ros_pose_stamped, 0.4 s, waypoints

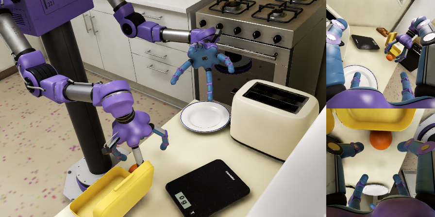R 687 -316 71, 2 21 -98, -64 76 15, 116, tips 0 -68 179, 68 0 179, 0 68 178, -68 0 178. L 749 3 204, 36 -93 -8, -21 -17 96, 195, tips 0 110 179, 110 0 179, 0 -110 179, -110 0 179. Camera 1239 -896 832, -49 64 -60, 84 54 -11
right_pose: {position: {x: 0.6870, y: -0.3161, z: 0.0711}, orientation: {x: -0.337, y: 0.936, z: 0.095, w: 0.045}}
right_gripper: {position: 0.1164}
right_thumb: {thumb_x: 0.0000, thumb_y: -0.0678, thumb_z: 0.1788}
right_index: {index_x: 0.0680, index_y: -0.0002, index_z: 0.1788}
right_middle: {middle_x: 0.0000, middle_y: 0.0681, middle_z: 0.1785}
right_ring: {ring_x: -0.0681, ring_y: 0.0000, ring_z: 0.1785}
left_pose: {position: {x: 0.7491, y: 0.0033, z: 0.2039}, orientation: {x: 0.734, y: 0.040, z: 0.210, w: 0.645}}
left_gripper: {position: 0.1954}
left_thumb: {thumb_x: 0.0000, thumb_y: 0.1098, thumb_z: 0.1788}
left_index: {index_x: 0.1098, index_y: 0.0000, index_z: 0.1788}
left_middle: {middle_x: 0.0000, middle_y: -0.1098, middle_z: 0.1788}
left_ring: {ring_x: -0.1099, ring_y: 0.0000, ring_z: 0.1788}

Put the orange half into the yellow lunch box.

right_pose: {position: {x: 0.6868, y: -0.3179, z: 0.0495}, orientation: {x: -0.337, y: 0.936, z: 0.096, w: 0.045}}
right_gripper: {position: 0.1121}
right_thumb: {thumb_x: 0.0000, thumb_y: -0.0667, thumb_z: 0.1788}
right_index: {index_x: 0.0669, index_y: -0.0002, index_z: 0.1788}
right_middle: {middle_x: 0.0000, middle_y: 0.0670, middle_z: 0.1785}
right_ring: {ring_x: -0.0670, ring_y: 0.0000, ring_z: 0.1785}
left_pose: {position: {x: 0.7490, y: 0.0033, z: 0.2039}, orientation: {x: 0.734, y: 0.040, z: 0.210, w: 0.645}}
